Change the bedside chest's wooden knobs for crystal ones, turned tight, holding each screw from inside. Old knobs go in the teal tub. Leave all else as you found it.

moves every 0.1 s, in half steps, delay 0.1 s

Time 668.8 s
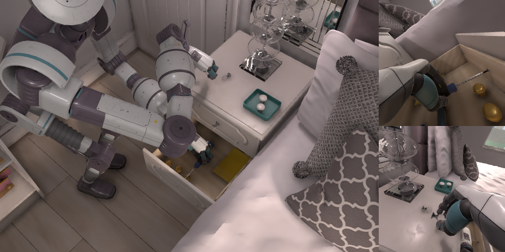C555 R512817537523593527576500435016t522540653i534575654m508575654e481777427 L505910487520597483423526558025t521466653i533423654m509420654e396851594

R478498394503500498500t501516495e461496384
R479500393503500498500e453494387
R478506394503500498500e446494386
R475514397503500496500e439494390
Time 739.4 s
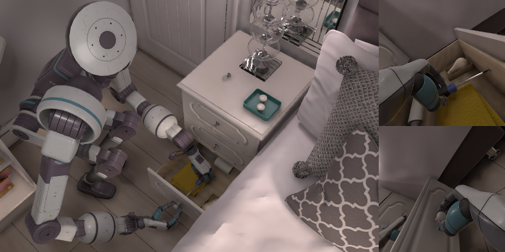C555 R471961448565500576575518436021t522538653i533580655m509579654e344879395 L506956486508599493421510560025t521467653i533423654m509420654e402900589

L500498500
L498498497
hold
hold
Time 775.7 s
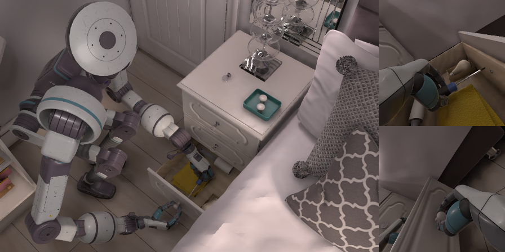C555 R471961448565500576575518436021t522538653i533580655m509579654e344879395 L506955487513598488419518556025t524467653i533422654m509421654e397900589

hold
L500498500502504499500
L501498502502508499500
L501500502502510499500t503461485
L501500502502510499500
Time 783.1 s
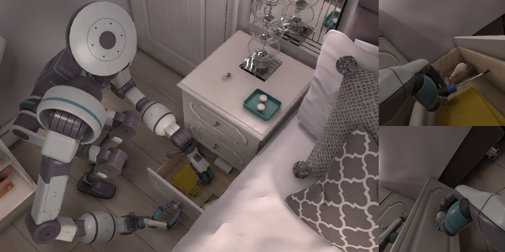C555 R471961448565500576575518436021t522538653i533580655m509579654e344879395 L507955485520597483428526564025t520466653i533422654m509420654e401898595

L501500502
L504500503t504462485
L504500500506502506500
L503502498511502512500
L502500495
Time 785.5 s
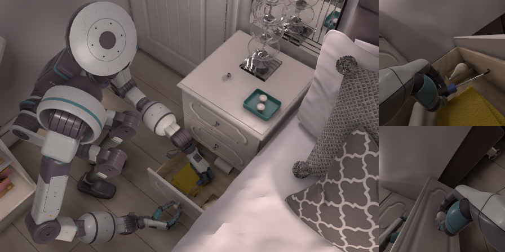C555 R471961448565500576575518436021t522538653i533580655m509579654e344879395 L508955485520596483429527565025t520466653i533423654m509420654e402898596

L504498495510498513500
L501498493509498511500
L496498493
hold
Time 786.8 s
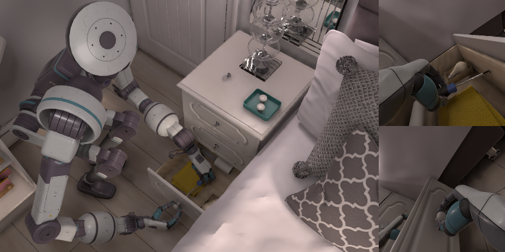C555 R471961448565500576575518436021t522538653i533580655m509579654e344879395 L508955484513598488426518565025t520466653i533423654m509420654e405899593

L496500497
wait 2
L499500498
Lt507461485
L498500501
L499500503
L502500503
L500500504498498501500
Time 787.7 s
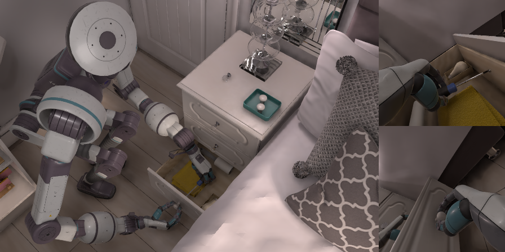C555 R471961448565500576575518436021t522538653i533580655m509579654e344879395 L508955485513598488427518565025t521466653i533422654m509420654e406899594

L497502506498494501500
L492502507498492501500
L492502507500494500500
L496500505500496500500
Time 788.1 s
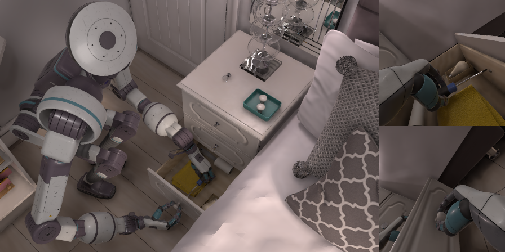C555 R471961448565500576575518436021t522538653i533580655m509579654e344879395 L507955486513598488423518562025t522466653i533422654m509420654e402899592

L499500503
hold
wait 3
L497500504
L494502506500498500500
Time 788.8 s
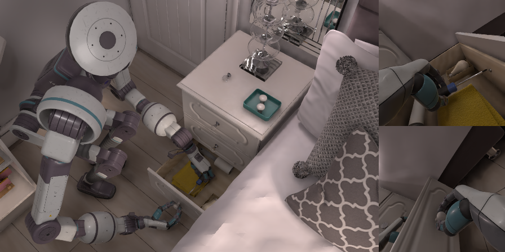C555 R471961448565500576575518436021t522538653i533580655m509579654e344879395 L507955487513598488423518561025t522466653i533422654m509420654e401899592

hold
hold
L496500497t504461485
L494500494
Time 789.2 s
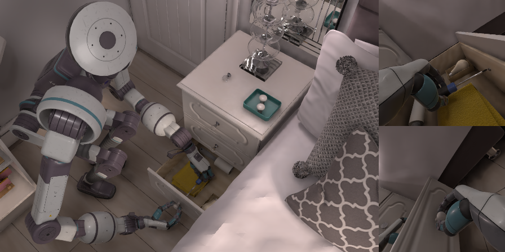C555 R471961448565500576575518436021t522538653i533580655m509579654e344879395 L506955487513598488423518561025t522466653i533422654m509420654e400899592

hold
hold
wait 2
L497500499
hold
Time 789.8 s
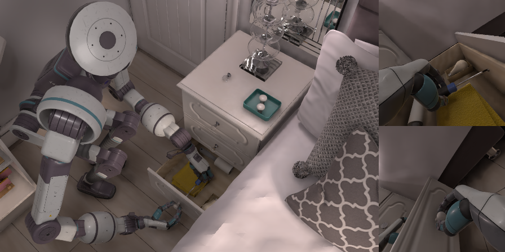C555 R471961448565500576575518436021t522538653i533580655m509579654e344879395 L505955487513598488423518561025t522466653i533422654m509420654e399899592

L498498497
L500500500
hold
hold
L500498500
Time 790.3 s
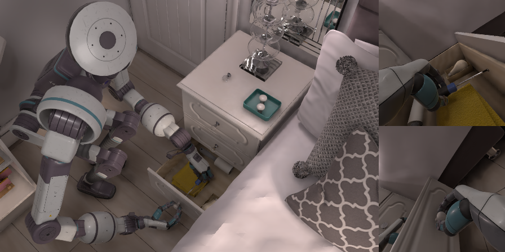C555 R471961448565500576575518436021t522538653i533580655m509579654e344879395 L505955487513598488423518561025t521466653i533422654m509420654e399899592

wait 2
L500500500499500498500
L497500499497500495500
L497500499496500493500
L495500498494500494500
L496500497494502494500
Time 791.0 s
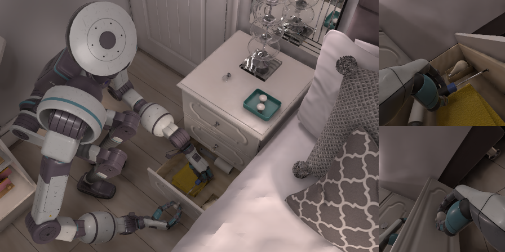C555 R471961448565500576575518436021t522538653i533580655m509579654e344879395 L505955487517598486423522560025t521466653i533422654m509420654e397899592

L496500500494502494500
hold
L497502499497500499500
hold
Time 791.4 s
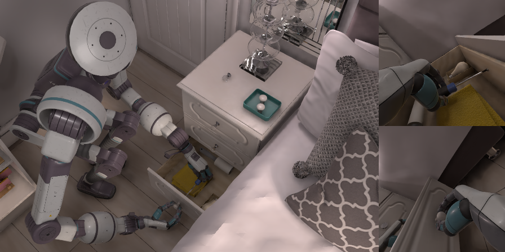C555 R471961448565500576575518436021t522538653i533580655m509579654e344879395 L505955487520596483424526560025t521466653i533422654m509420654e395898593

hold
hold
R500500500474500469500
R500500500448500440500 L496500497t503461485
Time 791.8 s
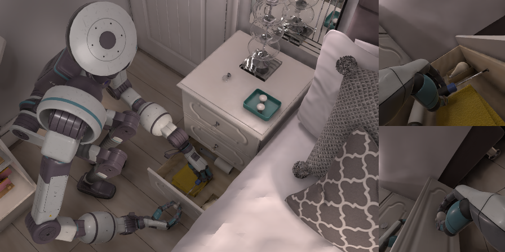C555 R471961448565501576576498435021t523538653i533580655m509579654e345881397 L505955487520596483424527560025t521466653i533422654m509420654e395898594

R500500500439500427500i498479492m499484493
R500498500437500423500
R500498500437498423500
R500498500442498429500t505535486i496481493
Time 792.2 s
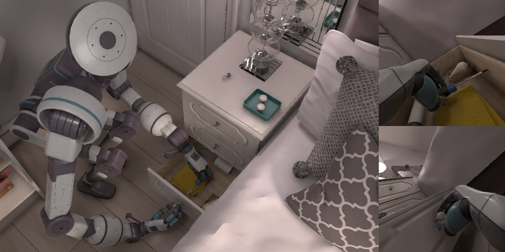C555 R471961448565501576561439449021t520538653i535579654m509579654e358891407 L505955487520596483424527559025t521466653i533422654m509420654e395898593

R500498500466498455500
R498498501489498483500
hold
hold
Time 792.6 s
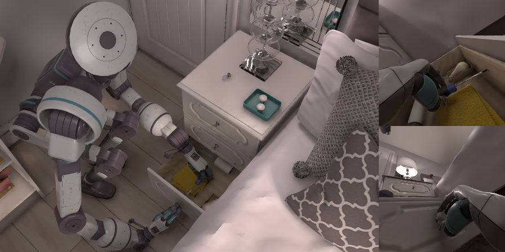C555 R471961448565501576547421460021t520538653i534579654m509579654e365893410 L505955487520596483424527559025t521466653i533422654m509420654e395898593

R500500500500500500500t507535486
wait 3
R500500500500500500500
hold
hold
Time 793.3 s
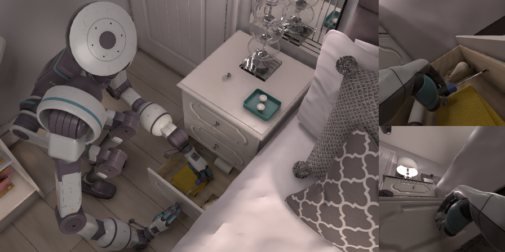C555 R471961448565501576547421461021t521538653i534579654m509579654e365893410 L505955487520596483424527559025t521466653i533422654m509420654e395898593

hold
Rt506533488m499484494
R498498501503500501500t503516495i499491497m499492497
R498498501504498503500t499500500i500500501m500499500
Rt500499500i500501500m501501500
R498498501505500504500m501501500
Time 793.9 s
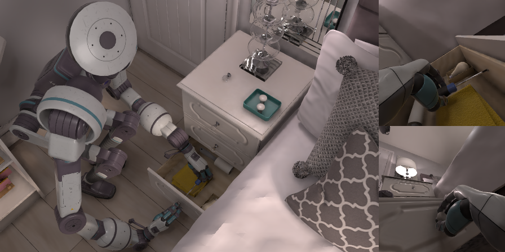C555 R471961448565500576548422460024t520536653i534580655m508580655e365893409 L505955487520596483424527559025t521466653i533422654m509420654e395898593

R498498501527500533500t501500499i500501499
R500500500554500564500t501500500i500502500m500501500
R499500498567500579500t501496499i500505500m500505499
R497500499570502585500t501491500i500509500m500509499
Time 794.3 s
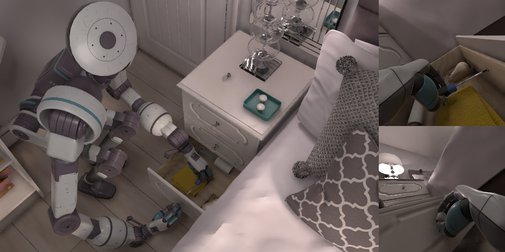C555 R471961448564500577567453443028t521534653i534582654m509582655e353888405 L505955487520596483424527559025t521466653i533422654m509420654e395898593

R497500499570502585500t501488500i500509500m500510500
R497500502570502585500t500493500m500505500
R498500501568500586500t500498500i500502500
R498500501563500580500
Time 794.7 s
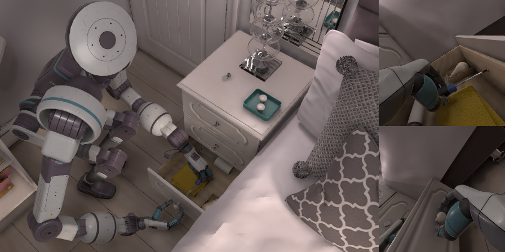C555 R471961448565499576573531439048t521524653i534591654m509592654e343876392 L505955487520596483424527559025t521466653i533422654m509420654e395898593

R502504495539500549500
R507510487
R511514483502498503500
R510514485
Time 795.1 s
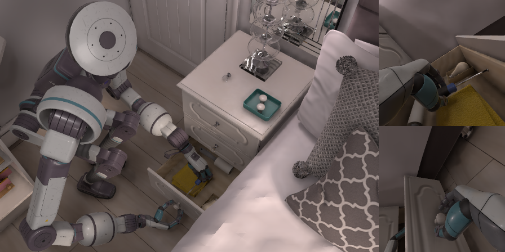C555 R472962446565500576558564450047t521524653i534591654m509591654e346872384 L505955487520596483424527559025t521466653i533422654m509420654e395898593

R507514492
R499516498t501506500
R498518501t500509500
R500516500t501511500
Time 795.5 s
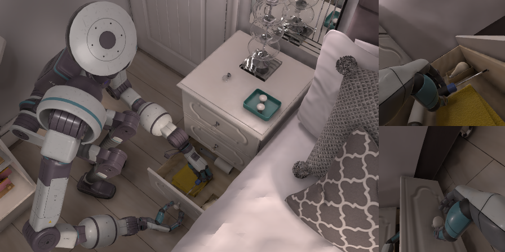C555 R472965445564500577559565451054t521518653i534591654m509591654e348873384 L505955487520596483424527559025t521466653i533422654m509420654e395898593

R501510497t501512500
R503504496t503512499
Rt504511499
Rt505511499
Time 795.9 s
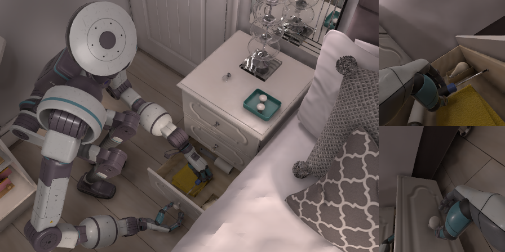C555 R472967446564500577559565451049t518522654i534591654m509591654e349873384 L505955487520596483424527559025t521466653i533422654m509420654e395898593

hold
Rt506511499
Rt507511499
R506500494
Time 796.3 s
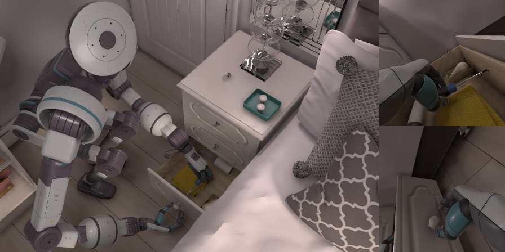C555 R472967446564500577559564451048t518523654i534591654m509591654e348873384 L505955487520596483424527559025t521466653i533422654m509420654e395898593

R509510491t508511498
R514518488500502500500t508512498
R520516482t509511498
R525508479t509509499
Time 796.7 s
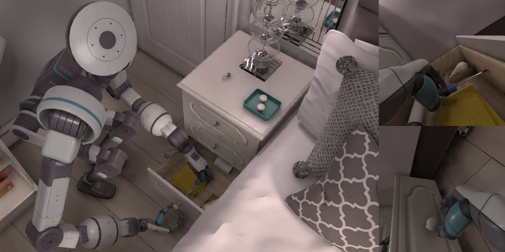C555 R473970445565500576558564450043t519528652i534591654m509591654e351875385 L505955487520596483424527559025t521466653i533422654m509420654e395898593

R525498479t509504500
R524490482t507498501
R520482487t504494501
R513478490t501492501
